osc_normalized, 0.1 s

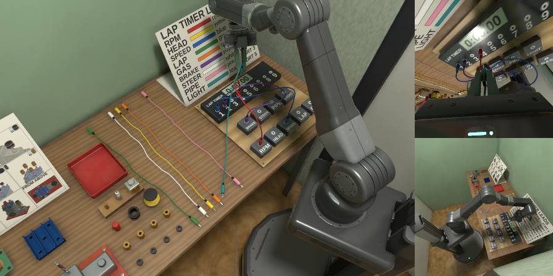R 526 -303 166, -31 36 -88, -80 -60 3, 11. Base. Camera 235 557 1042, 24 -50 -83, -89 -45 1

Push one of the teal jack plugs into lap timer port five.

[-0.029, -0.019, -0.118, 0.047, 0.028, -0.015, 1.00, 0.000, 0.000, 0.000]
